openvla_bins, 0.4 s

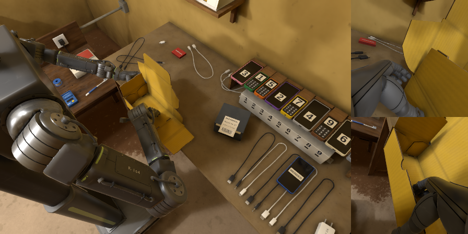R -113 30 943, 6 64 77, 13 -77 63, 81, tips 13 -6 103, 17 89 104, 3 88 105, -11 90 102, -23 88 86. L -165 -146 1021, 60 80 -8, -78 56 -27, 65, tips 8 1 104, 17 -75 106, 3 -77 106, -10 -77 102, -23 -78 91. Base. Camera 1668, -9 -54 -84

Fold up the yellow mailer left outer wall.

127 128 127 128 128 128 255 129 128 128 128 128 128 129 129 128 128 128 128 128 128 128 125 126 128 127 119 115 192 127 129 128 128 126 128 128 128 128 128 126 128 128 127 128 128 128 128
